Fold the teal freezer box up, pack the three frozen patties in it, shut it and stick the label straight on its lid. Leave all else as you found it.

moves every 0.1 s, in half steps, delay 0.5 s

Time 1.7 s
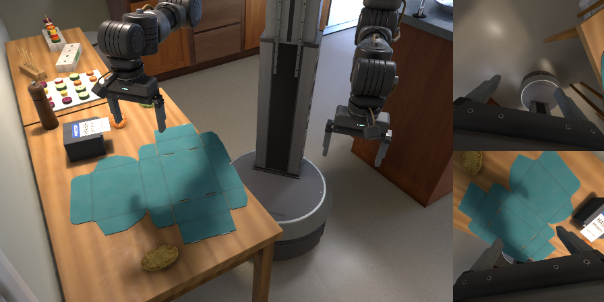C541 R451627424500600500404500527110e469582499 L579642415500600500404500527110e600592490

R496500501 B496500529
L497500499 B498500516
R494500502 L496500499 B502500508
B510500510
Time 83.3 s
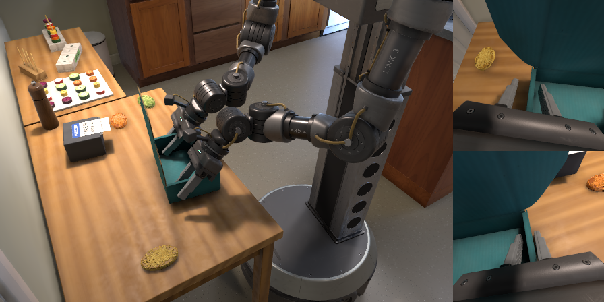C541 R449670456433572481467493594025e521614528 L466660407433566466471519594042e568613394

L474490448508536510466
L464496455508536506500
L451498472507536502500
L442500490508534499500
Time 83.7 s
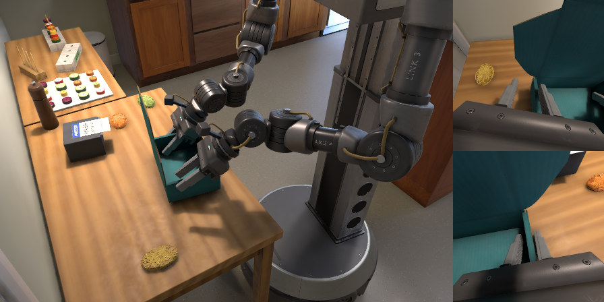C541 R449670455434573482467493594025e521614528 L467650403418554485489511599041e578608374

L437500508509536497500
L446502514509532495500
L480502515506522494500
L520502514e506490485
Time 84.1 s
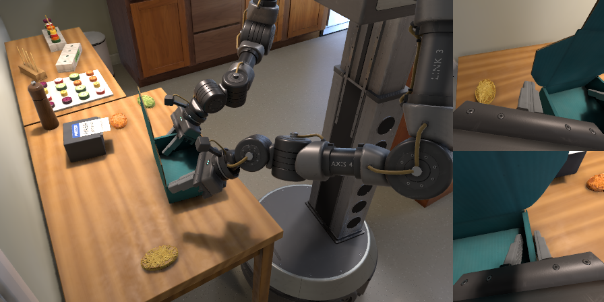C541 R449670455434572482467493594025e521614528 L462648394413549507512506599000e576599358

L541502520e530498488
L542502526
L537502534500496500500
L536504537500492500500
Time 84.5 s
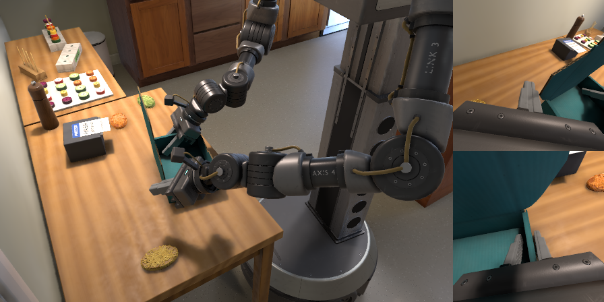C541 R449670455434573482467493594025e521614528 L452648395418549529533500594000e565594354

L534504537500488500500
L530504534500486500500
L518504536500484500500
L502504537500482500500
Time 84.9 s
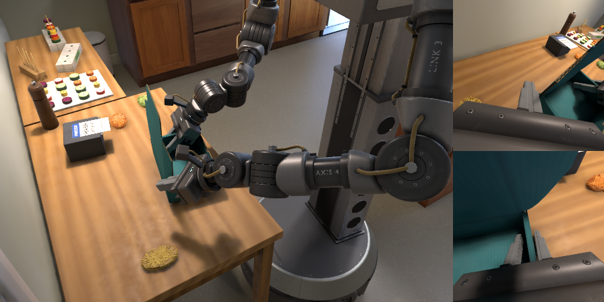C541 R449670456434573482467493594025e521614528 L459647398419550530535499594000e571594353

R495522504498502507500 L486502539500480500500
L477502537499478498500
L469502534499478498500
L466504530500480500500
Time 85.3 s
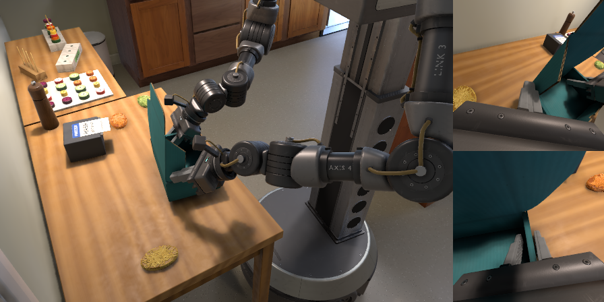C541 R449670456434573481466493594025e521614528 L466648405417550524527499596000e577599358

L461504534500482500500
L458504537499484498500e460520564
L456502525499486498500e458512552
L457502504500488500500e465506533
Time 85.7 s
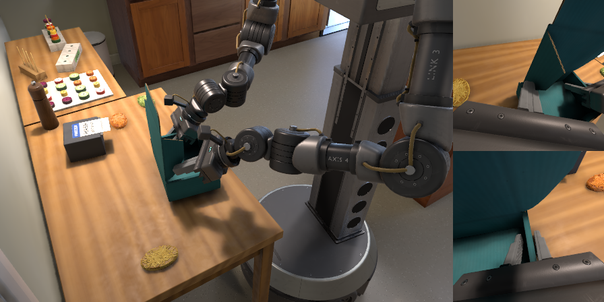C541 R449670456434573482466493594025e521614528 L464647411414550512514500599000e576605369

L471504495500492500500
hold
hold
hold
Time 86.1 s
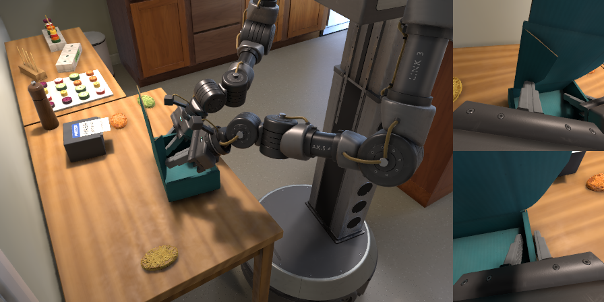C541 R449670456434573482467493594025e521614527 L457647418414550502502500600000e569609380

hold
hold
hold
L504502499504500494500
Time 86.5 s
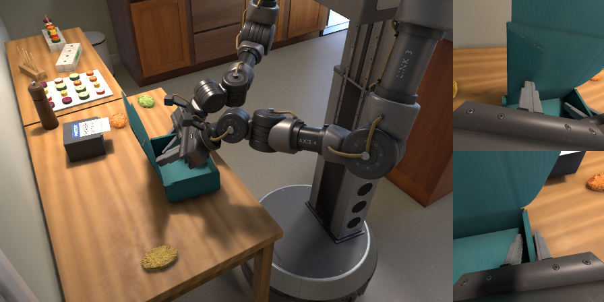C541 R449670456434573482467493594025e521614527 L454648418413550498498500600000e567609382

L515502499508500491500
L527504499508500487500
L536508501506502485500
L540514506506502485500
R494518506496500508516 L540518512505502484500
R494496506 L535522516504502482500
R494472506 L531526517503502478540
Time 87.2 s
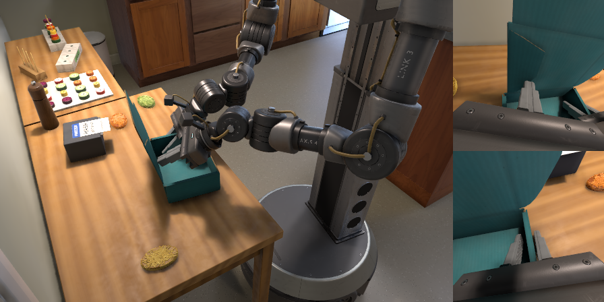C541 R449670456434573482467493594025e521614527 L456648418415553500498497600000e569609381

R499450504491496511500 L528530520502502476540
R508436504486492513500 L529532522502502474540
R509434508482482515500e500496574 L524536521499502473540e484500516
R501436510480474515500e488490595 L517542520498504469534
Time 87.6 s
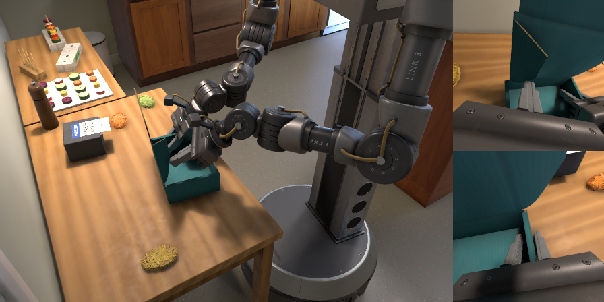C541 R449670456434573482467493594025e521614528 L464650419421562503498493600000e573610379

R485446518482468517500e472480611 L510544518497504467500
R471458527484468514460 L507546515496502463500
R456470534486466513500 L504546513494502462500
R451482536489466512500 L504544511493502460500
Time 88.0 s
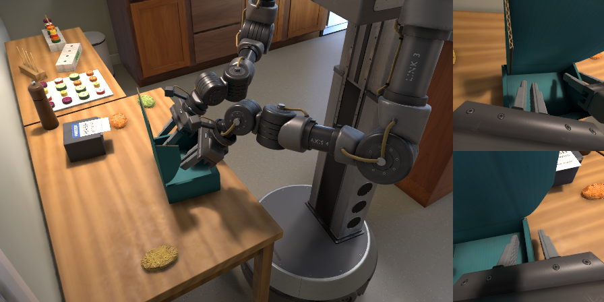C541 R449660457431568476464496593041e522614536 L469656423432573505498492600023e573610381

R444492529492466509500 L501536508493502460500
R441494520496466506500 L500530506494500462500
R441496499499466504500 L501532504495500474500
R446498478501466502500 L503534501
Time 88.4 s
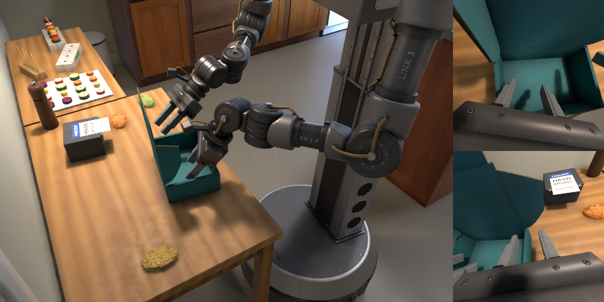C541 R446650460432557455446502584032e515610556 L471664426451587504499495600050e566611390

R454498458503468501500 L501524497
R464500455503470501500
R491502473502480499500
R521504499502490499500 L501522497
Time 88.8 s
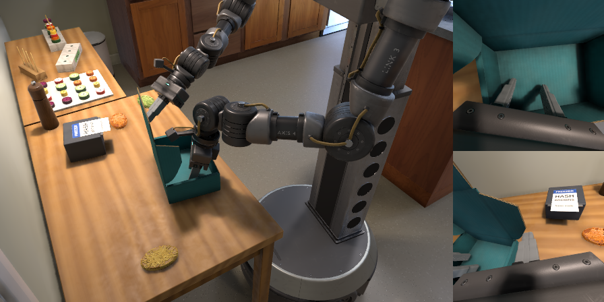C541 R435648465441551437428502570000e501601567 L471671428474597500499499600050e557611402

R545502508
R551502506
R553500501499504498500
R557502500499508498500
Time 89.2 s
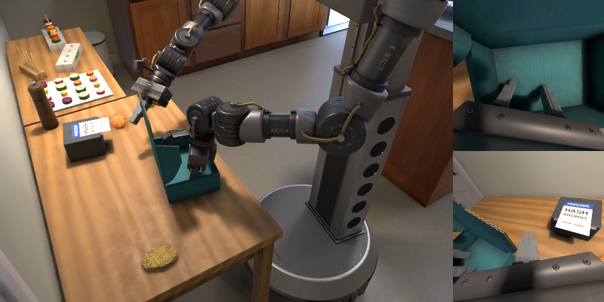C541 R427648458454551427415500553000e490597562 L472672428476597500499500600050e556611403

R552500493500512500500e542518505
R542500486500514500500
R530500475500518500500
R521502468500520500500
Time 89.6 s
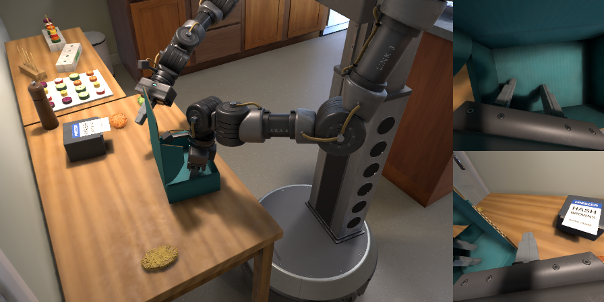C541 R435648460456551426414499551000e495599567 L472672428476597500499500600050e556611403

R510502461500522500500
R506502454499520498500
R499504452499520498500
R495504453500520500500
